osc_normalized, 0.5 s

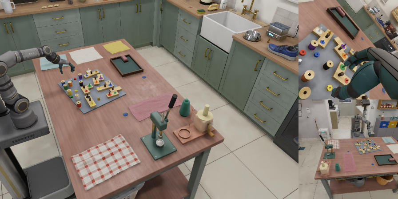R 401 169 168, 0 0 -100, 100 -2 0, 53, tips 13 5 105, 20 69 106, 5 73 105. Base. Camera 222 -1269 1084, 39 65 -65, 87 -48 4

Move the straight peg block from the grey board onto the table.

[0.276, -0.586, -0.183, 0.006, 0.002, -0.144, 0.34, -0.001, 0.054, 0.000, 0.000, -0.043, 0.001, 0.000, -0.059, 0.001, 0.000, 0.000, 0.000]
